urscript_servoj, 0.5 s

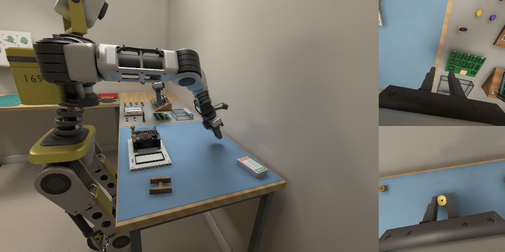R joints 91 6 -125 67 -107 44 72, 604 -29 52, 49 5 -87, 11 -99 1, 20. L joints 117 82 -123 122 -96 76 -139, 372 350 151, 14 0 -99, -2 100 0, 31. Torso joints 430. Base. Camera 190 -723 399, 32 88 -36, 94 -33 5
servoj([1.5963, 0.0999, -2.1840, 1.1768, -1.8678, 0.7719, 1.2510]) # right
rq_move(208) # right
servoj([2.0336, 1.4246, -2.1553, 2.1251, -1.6740, 1.3201, -2.4244]) # left
rq_move(183) # left
set_torso([0.430])
set_base([0.000, 0.000, 0.0000])

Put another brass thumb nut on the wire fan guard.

servoj([1.7863, 0.1893, -2.1668, 1.7124, -1.9833, 0.8282, 1.3898]) # right
rq_move(254) # right
servoj([2.0354, 1.4250, -2.1542, 2.1256, -1.6727, 1.3225, -2.4244]) # left
set_base([0.000, 0.000, 0.0001])
